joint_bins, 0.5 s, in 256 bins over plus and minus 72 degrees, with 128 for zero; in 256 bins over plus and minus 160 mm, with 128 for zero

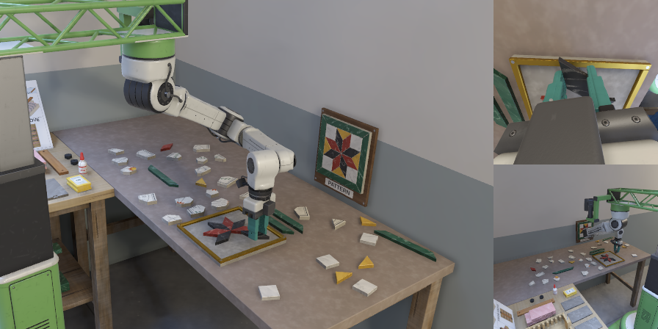R joints -14 63 104 119 -60 -92 -25, 526 -261 71, 0 0 -100, -99 -12 0, 33. Torso joints 499. Base. Camera -487 -1238 897, 64 66 -40, 73 -68 5

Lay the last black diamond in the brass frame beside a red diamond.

111 135 143 133 130 140 155 0 129 128 128 128
